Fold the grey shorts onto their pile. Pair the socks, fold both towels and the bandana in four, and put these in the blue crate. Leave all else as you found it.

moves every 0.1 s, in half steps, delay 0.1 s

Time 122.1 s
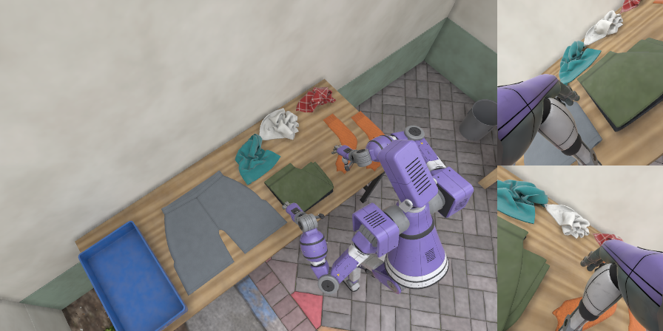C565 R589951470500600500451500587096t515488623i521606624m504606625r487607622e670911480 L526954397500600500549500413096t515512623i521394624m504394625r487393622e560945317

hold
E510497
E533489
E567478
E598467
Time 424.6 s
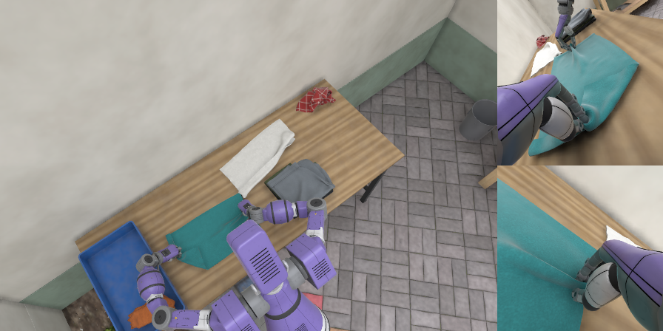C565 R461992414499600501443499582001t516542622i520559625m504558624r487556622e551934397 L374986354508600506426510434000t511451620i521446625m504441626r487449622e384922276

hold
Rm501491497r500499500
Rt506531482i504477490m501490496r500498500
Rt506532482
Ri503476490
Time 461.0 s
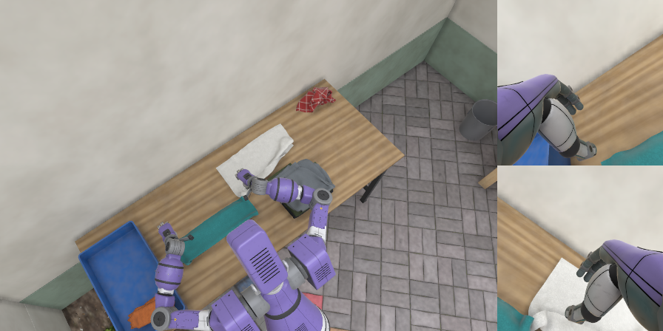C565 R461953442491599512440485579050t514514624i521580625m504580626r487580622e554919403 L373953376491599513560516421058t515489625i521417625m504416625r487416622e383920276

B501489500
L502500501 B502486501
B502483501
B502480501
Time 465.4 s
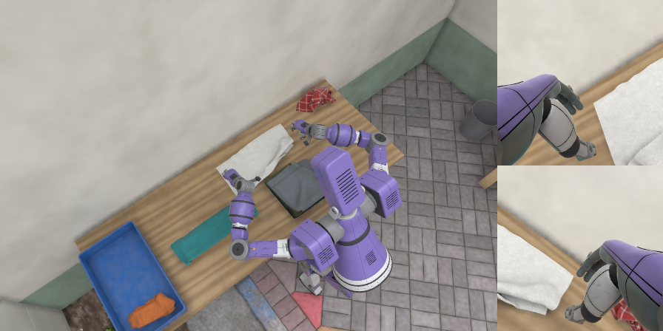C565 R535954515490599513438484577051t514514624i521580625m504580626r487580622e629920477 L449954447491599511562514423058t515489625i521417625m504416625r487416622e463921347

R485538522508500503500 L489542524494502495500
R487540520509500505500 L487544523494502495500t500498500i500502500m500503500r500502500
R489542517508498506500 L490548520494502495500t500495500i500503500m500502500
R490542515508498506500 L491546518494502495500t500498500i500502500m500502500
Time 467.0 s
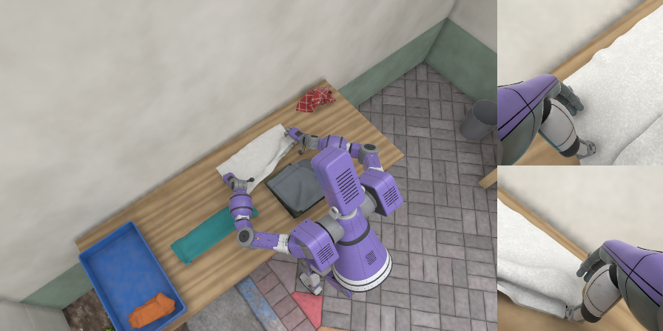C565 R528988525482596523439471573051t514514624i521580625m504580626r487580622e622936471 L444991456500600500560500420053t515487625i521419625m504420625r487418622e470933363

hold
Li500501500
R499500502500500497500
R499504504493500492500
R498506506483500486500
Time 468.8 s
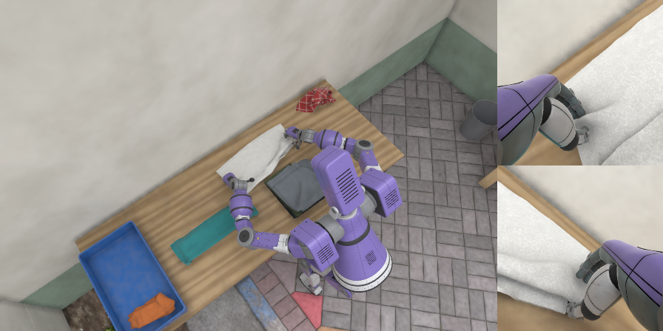C565 R528990525495600508436491576042t515519624i521576625m504576626r487575622e615931474 L444992456499600501560501420017t516463620i521433624m504428624r487427622e470933363

Rt501518496i500490498m500494498 Lt499505503i500501501r500507500
Rt501517496i500490498m500494498r500497500 Lt499505502m500502501r500505500
Rt501514497i500491499m500494499r500497500 Lt499507502i500498501m500500501r500501500
Rt500504500i500496500m500496500r500496500 Lt499510502i500495501m500497501r500495500
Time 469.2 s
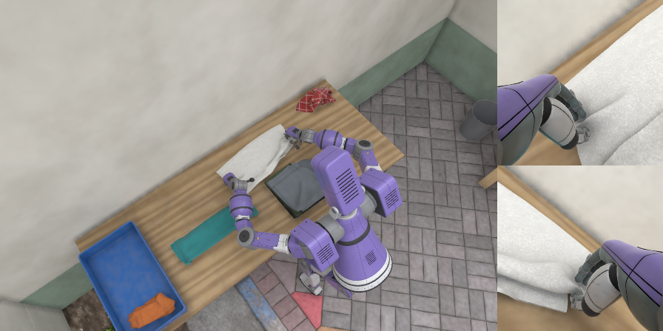C565 R528990525495600508436491576017t516536621i521566623m504570624r487570622e615931474 L444992456499600501560501420017t516466623i521435624m504432624r487435622e470933363

Rt500498502i500499501r500495500 Lt499512502i500492501m500495501r500492500
Rt499495502m500498501r500495500 Lt500511501i500492501r500493500
Rt499495502i500501501r500496500 Lt500510501i500494501m500495501
Rt499496502r500497500 Lt500508500i500495500
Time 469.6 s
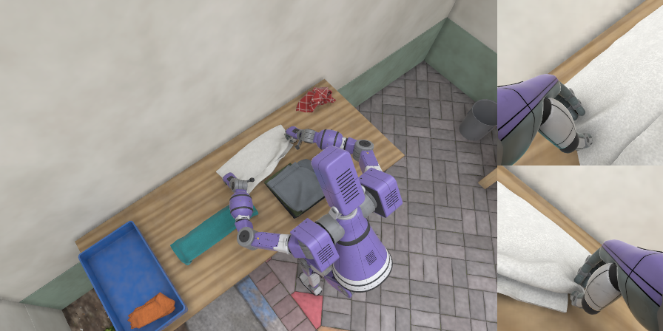C565 R528990525495600508436491576015t516535622i521565624m504567624r487565622e615931474 L444992456500600501560501420033t515476624i521428625m504429625r487427622e470933363

Rt500497501r500497500
Rm500499500 Lt500499500i500501500m500501500r500502500
Rt500497500i500501500m500500501r500501500 Lt501491499i500505500r500506500
Rt500494501i500503501m500502501r500506500 Lt502479496i500511498m500505499
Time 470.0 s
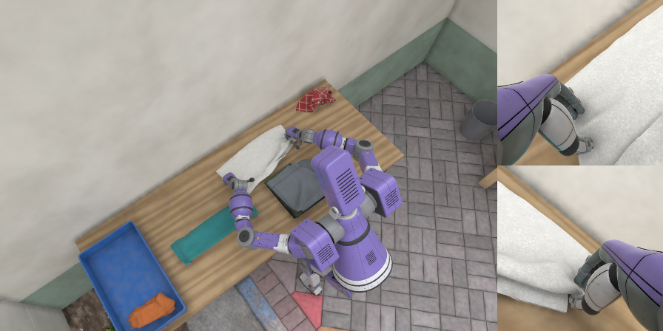C565 R528990525495600508436491576018t515532624i521565625m504566625r487561622e615931474 L444992456500600501560501420038t515481624i521426625m504427625r487428622e470933363

Rt500493501i500504501m500504501r500508500 Lt503469491i500517496m500508498
Rr500507500 Lm500508498r500502500
Rt500497500m500502500 Lt501492498i500506499r500503500
Lt499502502i500503500m500502501r500505500
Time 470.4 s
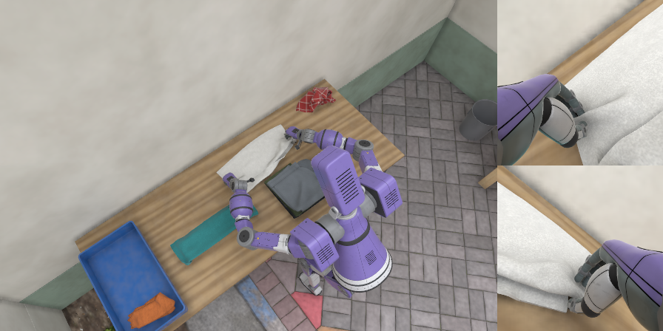C565 R528990525495600508436491576029t515525625i521569626m504569626r487570622e615931474 L444992456500600500560501420005t517457619i521438623m504435623r487433622e470933363

Lt499505502i500501500m500500501
Rt500501500i500498500m500499500r500497500 Lt499505502i500501500r500503500
Rt500506499i500496499m500498499r500492500 Lt499506502i500499501m500499501r500500499
Rt500510498i500494498m500497499 Lt499509502i500496501m500498501r500497500
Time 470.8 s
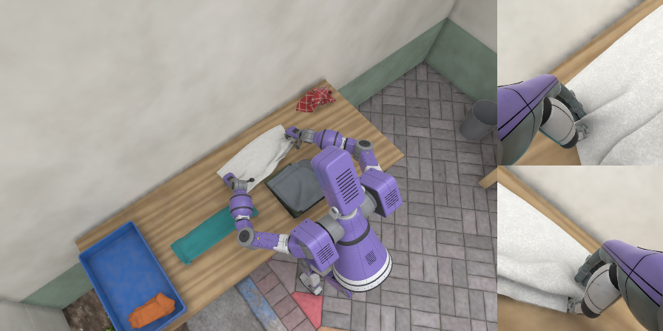C565 R528990525495600508436491576029t515525624i521568626m504569626r487569622e615931474 L444992456500600500560501420010t516462621i521438624m504436624r487438622e470933363

Rt501511498i500494499m500497499 Lt499511502i500494501m500497501r500494500
Rt500506498i500496499 Lt500510502i500494501m500496501
Rt500502500i500498500r500499500 Lt500509502i500495501
Rt500501500i500498500m500498500r500498500 Lt500502501i500499501m500500501r500502500
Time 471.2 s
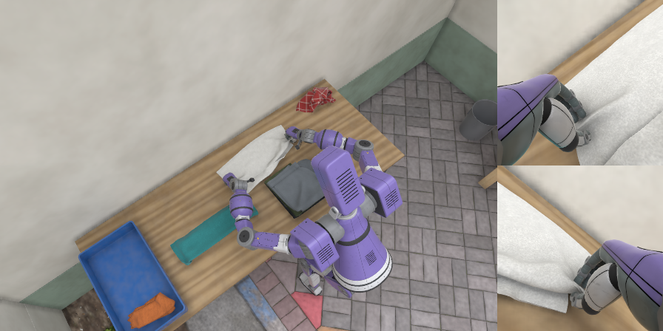C565 R528990525495600508436491576014t516535622i521562624m504566625r487563622e615931474 L444992456500600500560501420022t515471624i521434625m504434624r487432622e470933363

Rt500506498i500496499m500497499 Lt500496499m500500501r500505500
Rt501509497i500494498m500496499r500498500 Lt501487497i500506499m500503500
Rt500505499i500496499m500497500r500498500 Lt502478494i500511497m500505498r500504500
Rt500503500 Lt503477492i499513496m500507498
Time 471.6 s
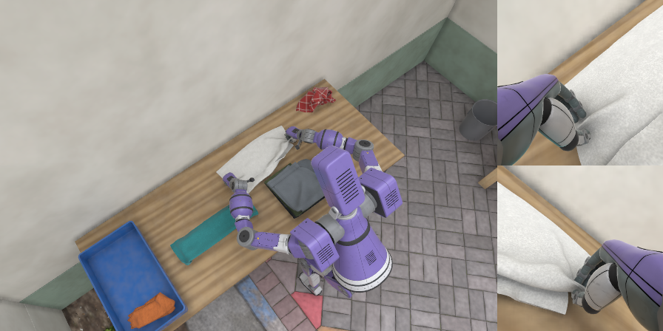C565 R528990525495600508436491576006t516540621i521559624m504563624r487560622e615931474 L444992456500600500560501420015t515466622i521436625m504435625r487436622e470933363

Rt501510497i500493498m500497499 Lt503477490i499514495m500508497r500502500
Rt502517493i499488496m500494498r500498500 Lt503478489i499515494m500508497r500502500
Rt503522490i499485494m500492497 Lt504476487i500518493m500509497r500502500
Rt503524487i499483493m500492497 Lt504475487r500502500
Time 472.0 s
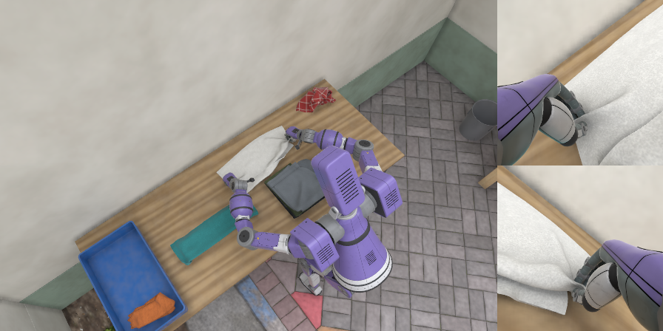C565 R528990525495600508436491576002t516542621i521559624m504560623r487558622e615931474 L444992456500600500560501420003t516457620i520439624m504438624r487439622e470933363

R500502500t504527485i500480492m501492497r500498500 Lt504475486i499519493m501510497r500502500
Rt504527485 Lt503474486r500502500
Rt504528485i498479492m501492497r500498500 Li498521492m501511496r500502500
Rm500491497r500498500 Lt504473485r500502500
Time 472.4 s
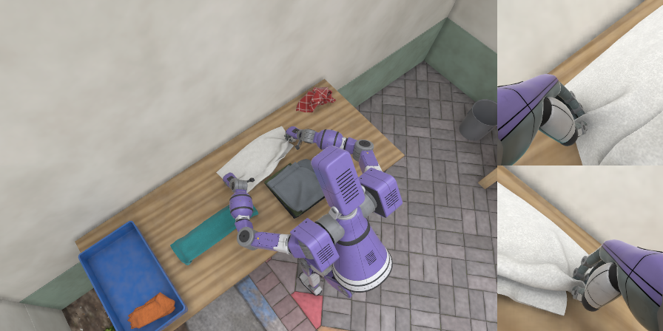C565 R528990525495600508436491576000t518543621i527557624m505558624r487556622e615931474 L444992456500600501560501420002t516456621i520439624m505439624r487441622e470933363

Rt502528484i493480491m500490496r500498500 Li500522491m500511496r500502500
Rt503528484i495478490m500490496r500498500 Lt504472485
Rt504529484r500498500
Ri496477490 Lt505472484r500501500
Rm501490496 Lt505472484i502523491m500511495
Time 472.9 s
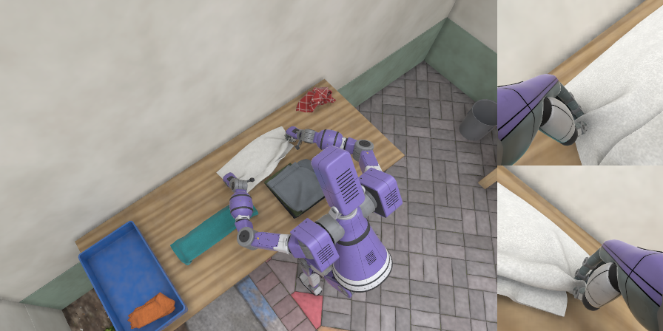C565 R528990525495600508436491576000t515544621i523559625m504557624r487554622e615931474 L444992456500600501560501420002t515456621i518439625m504440625r487444622e470933363

Ri498475489r500499500
Rt506529483m501489495 Lt504471484r500501500
Rt506530483 Lm501511495
Lm501510496r500502500
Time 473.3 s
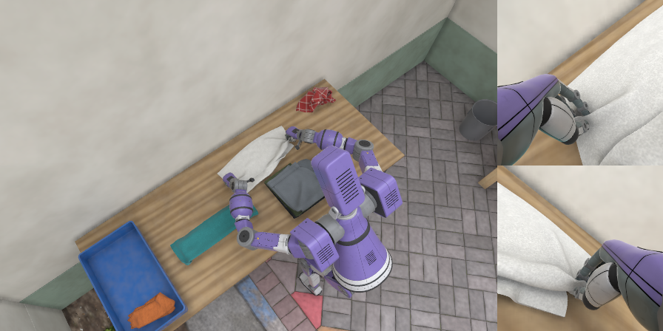C565 R528990525495600508436491576000t515544621i521559626m504557625r487552622e615931474 L444992456500600500560501420000t519456621i529442625m503443624r487444622e470933363

Lt501471483
R500494500m501489495r500499500 L500494500498500499500
R500484500498502499500 L501482498
R500470500497502498500 L501468498m501509496
R501458498497502498500i498474489 L502456497t501471483r500501500
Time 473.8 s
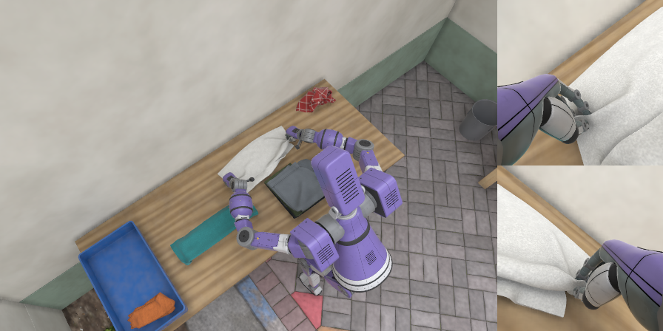C565 R528989525495600507436491576000t515544622i521559626m503557625r487552622e615931474 L444990456500600500560500420000t519455621i530442625m504444624r487446622e470932362

R502452497496502499500 L504450495m501509496
R504450495494502498500t505531482e504472514 L504446495498498499500
R505448494495502496500t505532482m501488495r500499500 L503446492
R506448492495502496500i497474488 L507448491t501471483
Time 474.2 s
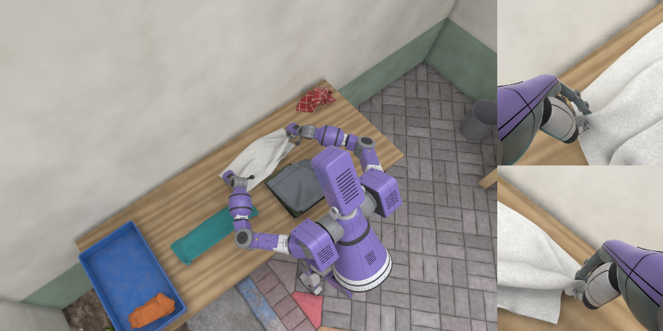C565 R529979524497600504437495578000t515543622i522558626m504557625r487551622e616926476 L445980455500600500561500420000t519455621i530441625m504444624r487447622e468929361

R510448490495500496500m501488494 L507448488
R511448489t505533481r500499500 L508448486
R511448486497500498500 L508448486e486474486
R511446486497500498500 L508448486i490521491
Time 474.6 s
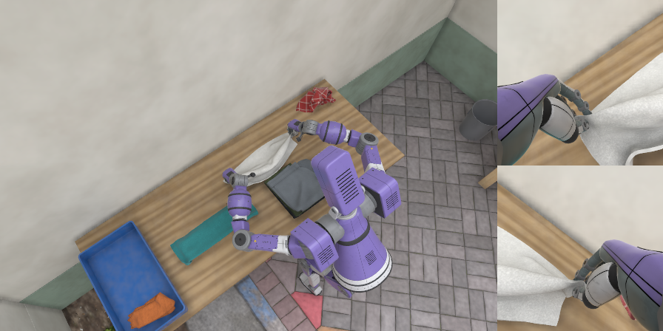C565 R531967522499600502437498578000t516543622i523558626m503556625r487550622e618922478 L446968453500600499561499421000t519455621i530441625m504444624r487447622e465925358

R512450484 L510450485
R514452483498500499500m502488494 L508450486
R514456483 L508456486t501470483m501510496
R511462486e512478504 L507462488
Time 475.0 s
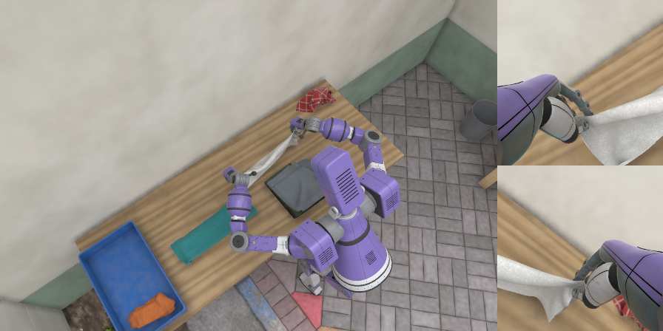C565 R533956519500600500438500578000t516543622i523558626m503556625r487550622e621917479 L448957449500600499561499421000t519455621i531443625m504444624r487447622e463920355

R509472489 L506472489
R509480492 L506478492i488521491m500511495r500501500
R505486494 L504488495t502470482
hold
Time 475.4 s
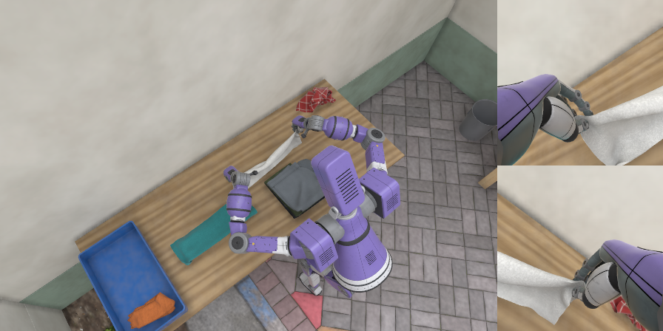C565 R536950516500600500438500578000t516543622i523558626m505556625r487550622e624914480 L450951447500600499561499421000t519454622i532442625m505444625r487447622e462917354

Lt502469482m501511495r500501500
hold
hold
Lt502469481i488522490r500501500
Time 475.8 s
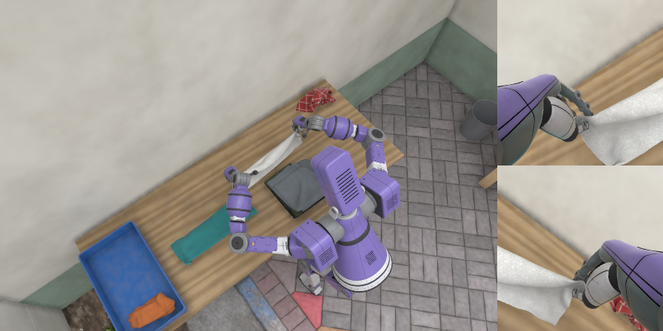C565 R536949516500600500438500578000t516543622i523558626m505556625r487550622e624914480 L450950447501600499561499421000t519454622i531442625m504445625r487449622e462917354

hold
hold
R509506502 L501504496500502500500i493525489
R518510504 L505510491502502501500
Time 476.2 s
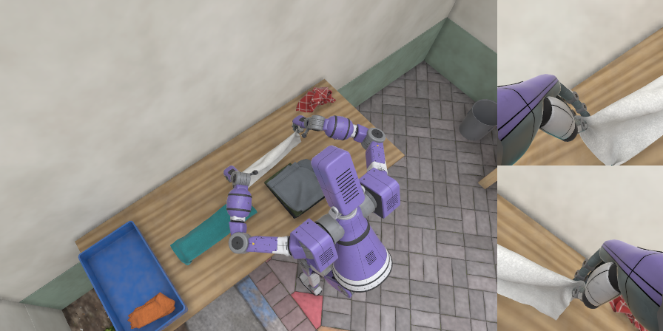C565 R536949516500600500438500578000t516543622i523558626m505556625r487550622e624914480 L450950447501600499561499420000t516454622i525440626m504444625r487449622e462917354

R522516505 L506516489
R519524505 L505524491i495526488
R513534506 L500532497500502500500
R505540507 L495538503
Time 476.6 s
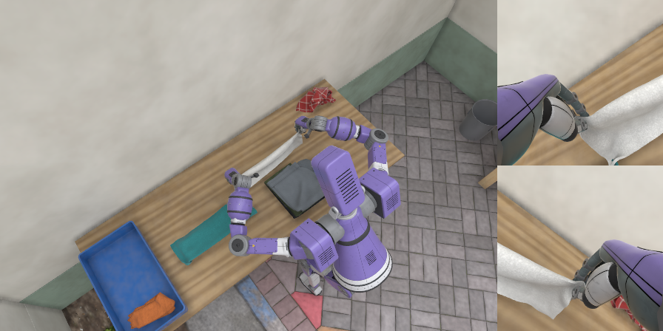C565 R540952516500600500437500578000t516543622i523558626m505556625r487550622e628915479 L451953445500600500560500420000t516454622i524440626m504445625r487450622e462919351

R501542506 L492540507
R495540506 L491538508
R490538513 L489536514
R487534520 L487534520
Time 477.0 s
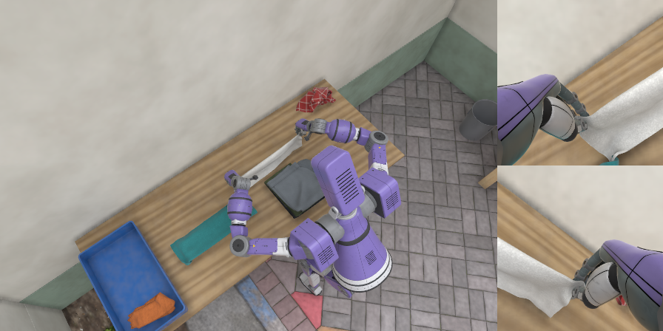C565 R540961518500600500437500578000t516543622i523558626m505556625r487550622e628918478 L449962446500600500559500419000t516454622i524440626m504445625r487450622e463922351

R483532525 L481530524
R479532527 L479530527
R478530528 L478530528
R479530530 L479530530
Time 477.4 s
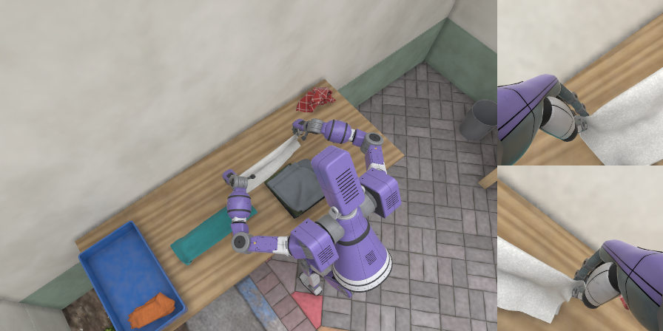C565 R536968523500600500437500578000t516543622i523558626m505556625r487550622e623921478 L446969451500600500559500419000t516454622i524440626m504445625r487450622e465925356

R479530530 L481530528
R479532527 L479530527e508502529
R480532525 L479530527
R480530525 L480528525
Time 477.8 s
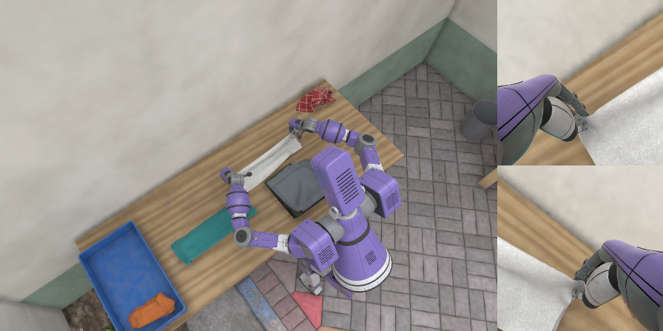C565 R532975529500600500437501578000t516543622i523558626m505556625r487550622e615924478 L441976457500600500559500419000t516454622i524440626m504445625r487450622e467926363

R480530525 L482530526
R480528525 L480528525
R482528526 L480528525
R482528526 L480528525
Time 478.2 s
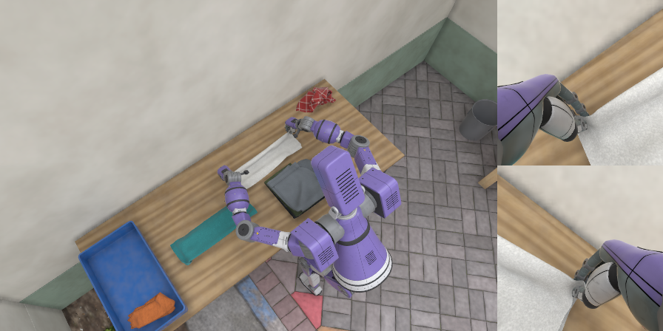C565 R528982534500600500437501578000t516543622i523558626m505556625r487550622e606926477 L437982463500600500559500419000t516454622i524440626m504445625r487450622e470927371

R483526522 L483524522
R485522519 L485520519
R489516514 L489514514
R491510511 L493510512
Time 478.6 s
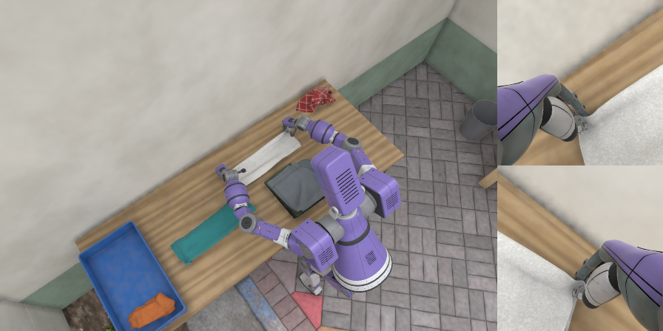C565 R524988539500600500437500578000t516543622i523558626m505556625r487550622e597926475 L433987468500600500559500419000t516454622i524440626m504445625r487450622e474928379

R495504506
L499502502
hold
hold
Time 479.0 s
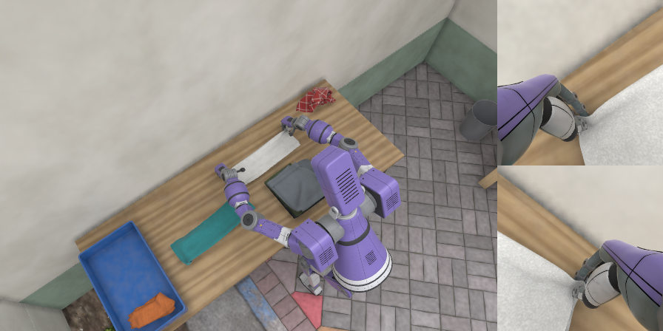C565 R523989541500600500438500578000t516543622i523558626m505556625r487550622e593926474 L432989470500600500559500419000t516454622i524440626m504445625r487450622e475927382

hold
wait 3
L499500502
R498502503m500488494 Lt504470482
R496502505t503524488i497480491m500492495r500502500 L498500503500498500500t503478488i496520491m501508496r500498500
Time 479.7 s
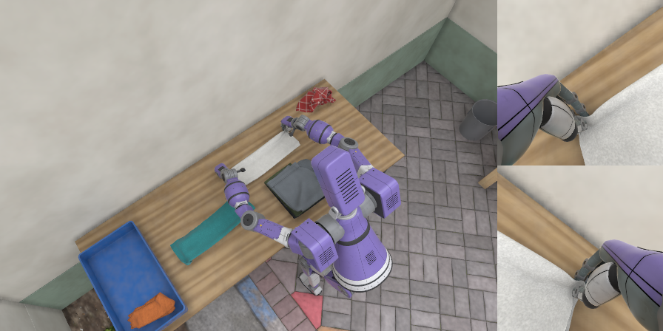C565 R523989541500600500437500578000t516543622i523558626m505556625r487550622e594926474 L432989469500600500559500419000t516454622i524440626m504445625r487450622e475927382

R496500505t500507497i498491496m500497498r500506500 L498500503t500496498i496510496m500502499r500494500
R499498504t499490502i498503499m500506500r500511500 L498498503t499513502i497499499m500494500r500492500
R499498504t498492502i497499499m500502500r500507500 L498498503t498511502i497502499m500497500
R499500504t499485502i497505499m500507500r500509500 L498498506t498517502i498497499m501491501r500491500
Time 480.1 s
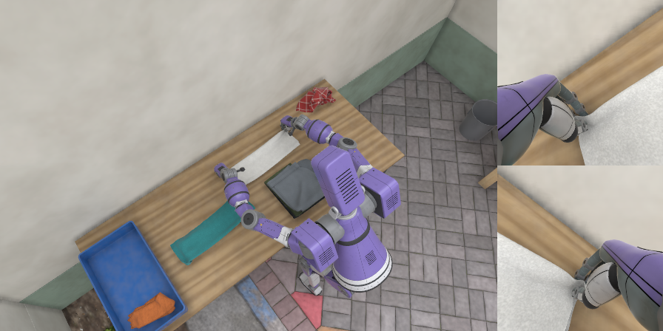C565 R522989542500600500437500578001t516542622i523559626m504557625r487555622e592925474 L432989470500600500560500420000t517457622i523439626m503444625r488445622e476927383

R498498503t499491501i499502500m500503500r500503500 Lt499510501i498499499m501495501r500496500
R496496502t500491500i500507500m500507500r500507500 L498496503t500509501i499493500m500492501r500492500
R497488500502498501500t500499500i501502500m500502500r500502500 L496488502t500501500i500497500m500498500r500497500
R500458500503498502500t500495500i500507500m500506500r500507500 L498458503t500504500i501493501m500494500r500492500
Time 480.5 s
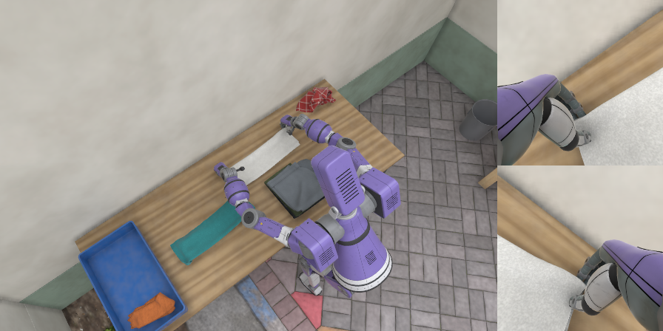C565 R522988543500600500437500578019t515529625i521563625m504563625r487563622e590925474 L431988471500600500560500420021t515472624i520437625m504436626r487437622e476926384

R503430500505498504500t500494500i500507500m500507500r500508500e544478522 L498430503t500505500i501493500m500494500r500493500
R503436500503492502500i500507500 L499436502500512500500m500494500
R504462498502484501500t500499500i500501500m500501500r500501500 L503462500500528500500t500501500i500499500m500500499r500499500
R504474498500478500500t500496500i500504500m500504500r500504500 L503474500500534500500t500504500i500496500m500497500r500496500
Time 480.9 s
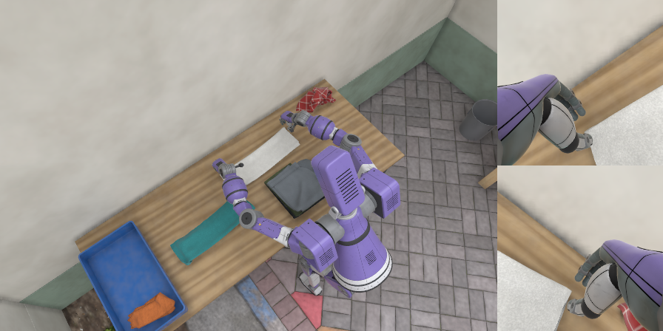C565 R522977543498600503435497576033t515523624i521571625m504571625r487572622e597921477 L431977471500600500557500418033t515477625i521429625m504429626r487428622e473922382

R508474499501476498500 L506474499500536500500m500497500
R511474499501476498500 L510476497500536500500
R512478497501478498500 L512476497500536500500i500499500r500499500
R515480497501478498500t500497500i500503500m500503500r500502500 L514478498500536500500t500503500i500498500m500497500r500498500
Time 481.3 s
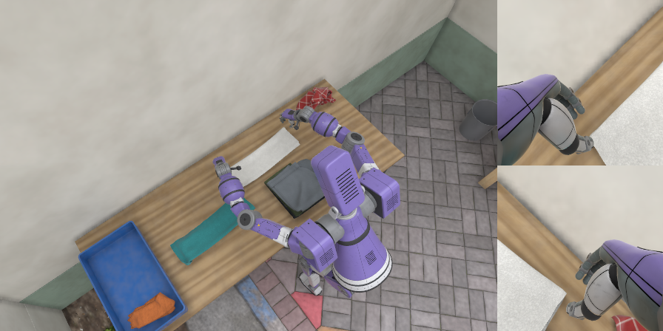C565 R523971542498600504423496564040t515519624i521574625m504574625r487575622e600919478 L432971471499600500534500406039t515480625i521425625m504426625r487425622e471920381

R518480496503476500500 L517480498500536500500i500498500r500498500
R524480496500476500500i500502500 L518482496500534500500r500498500
R525482494500476500500t501498500i500502500m500502500r500502500 L522482495498536499500t500502500i500498500m500498500r500498500
R528482494501478498500t501497500i500502500m500502500r500503500 L525482494498536499500t501503500i500497500m500497500r500497500
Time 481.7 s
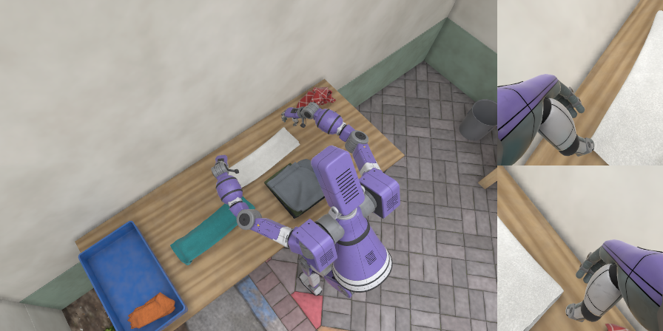C565 R527967541498600505413496549045t514517624i521577625m504577625r487577622e605918479 L436967471499600500508501400044t514483625i521424625m504423626r487423622e471919382

R529486492501478498500i500502500m500502500 L527484495500534500500
R533486493501478498500 L528486494500534500500
R536488493501478498500t500498500i500502500m500502500r501502500 L531486494498536499500t500502500i500498500m500499500r500498500e499486507
R536488493501476498500t500497500i500503500m500503500r500503500 L533488493498536499500t500503500i500497500m500498500r500497500
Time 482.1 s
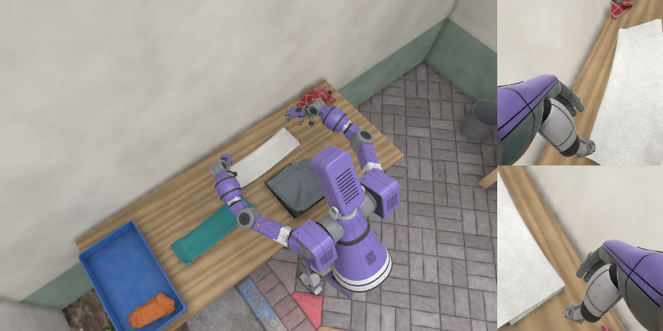C565 R534963540498600506406496534050t515514624i521579625m504579625r487580622e611917480 L441963469499600501481500402050t515485625i521421625m504420626r487420622e471917382

R539488493501476498500 L535488492500536500500
R543488491500478500500 L539490490500536500500
R547490492500478500500t500498500i500502500m500502500r500502500 L541490489498536499500t500502500i500498500m500498500r500498500
R549492490501476498500t500497500i500503500m500502500r500503500 L543492491498534499500t500503500i500498500m500497500r500497500
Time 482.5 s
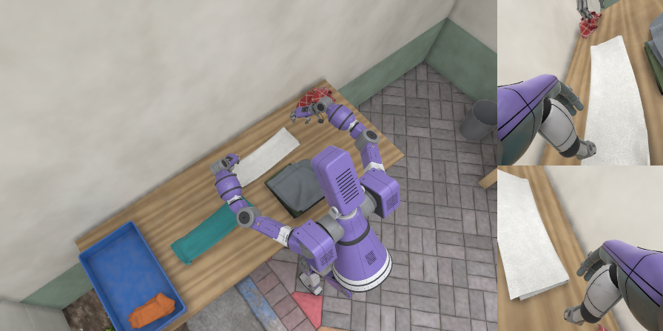C565 R542961538498600507401497517055t515512624i521582625m504582625r487582622e618917480 L449961468499600501455500411054t515488625i521418625m504419626r487418622e471916383

R550492488501476498500t500498500m500502500e534490499 L547492492501534498500i500498500r500498500
R551494490501478498500e537488498 L549494490498536499500
R554494489501478498500t500498500i500502500m500503500r500502500 L550494488498536499500t500502500i500498500m500498500r500498500
R558496487500478497500t500497500i500502500r500502500 L553494488500536500500t500503500i500497500m500497500r500497500
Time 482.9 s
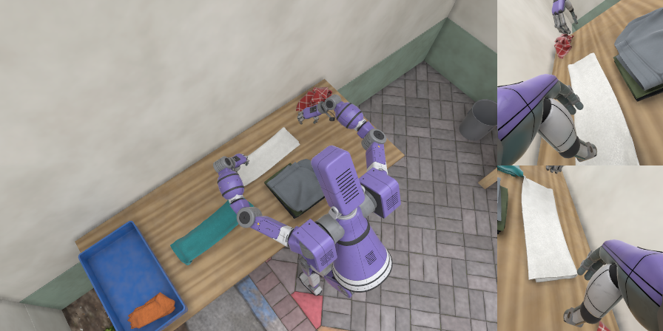C565 R553959536497600509400497499059t515510624i521584625m504584625r487585622e626915479 L459959465499600500433500426059t515491625i521416625m504416626r487415622e471916384

R560496489501478498500i500502500 L554494486500534500500
R561498487501478498500 L558498485498534499500
R561498487501478498500t500498500i500503500m500502500r500503500 L558500485498534499500t500503500i500497500m500498500r500498500
R560498489501480498500t500498500 L554500486498532499500t500502500m500498500
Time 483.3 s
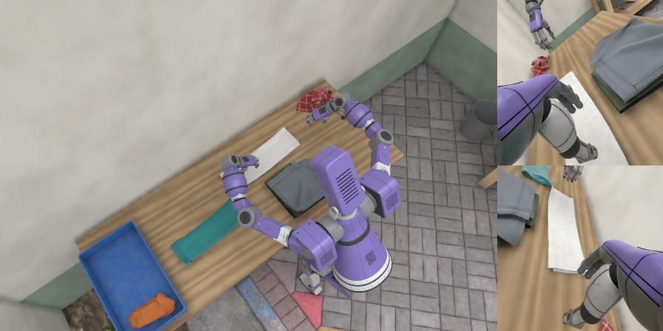C565 R566958533497600509402499482064t515507624i521586625m504586625r487587622e634914478 L471958462499600500416500446065t515493625i521413625m504413626r487413622e472918384

R551498490498482499500t500498500m500502500 L547498489498526499500
R537500491498486499500 L536500490500520500500e500500500
R527500495500492500500 L526500493500514500500
R515500497500496500500 L512500497
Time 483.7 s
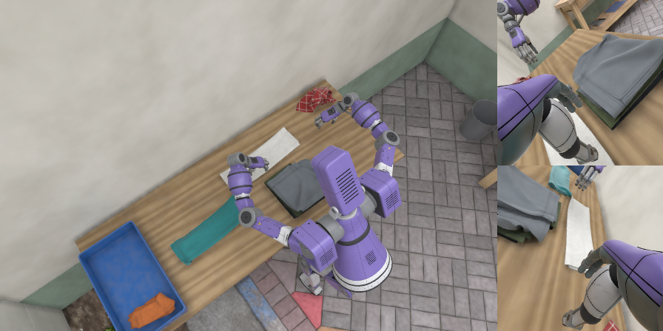C565 R577958531496599509405499469068t515505624i521589625m504588625r487589622e640913476 L481958460499600500407499464069t515495625i521411625m504411625r487411622e473920384

hold
L500500500
hold
hold
B501503503
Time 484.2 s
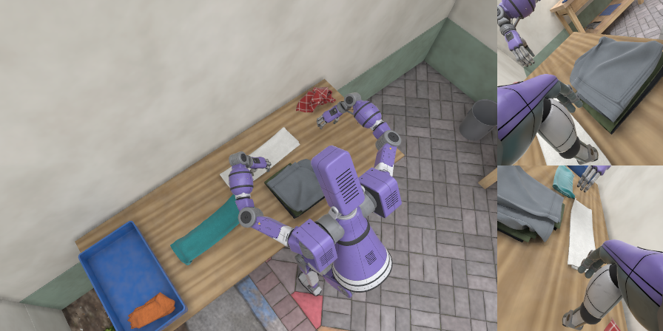C565 R579958530496599509405499467068t515505624i521589625m504589625r487589622e641913475 L483958459499600500406500467069t515495625i521411625m504411625r487411622e473920384

B502508507
B502514512
B503519517
B504524522
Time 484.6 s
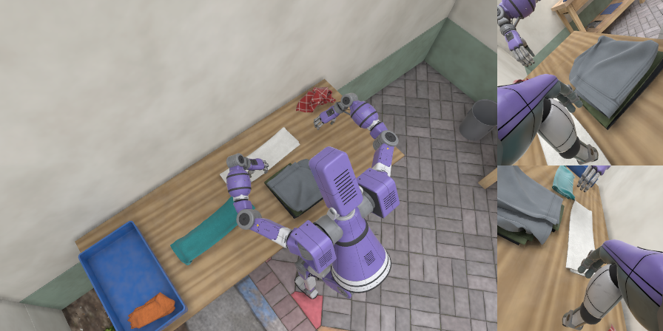C565 R573958529496599509406499466068t515505624i521589625m504589625r487589622e636913475 L478958456499600500406499465069t515495625i521411625m504411625r487411622e469920380

B505528526
B506532529
B506534531
R500500500 B506536533
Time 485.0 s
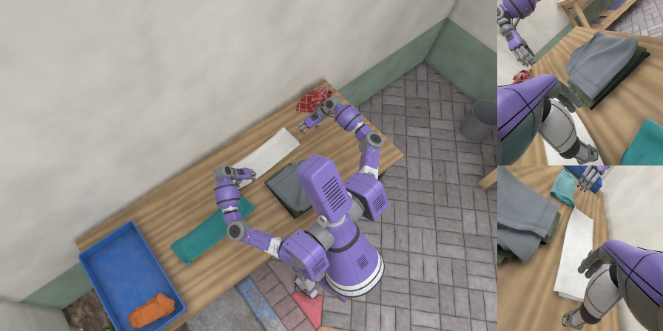C565 R550958522495599509409499459068t515505624i521589625m504589625r487589622e617913473 L461958442499600500409500458069t515495625i521411625m504411625r487411622e458920366

B506536533
B506536533
B506534531
B505532529
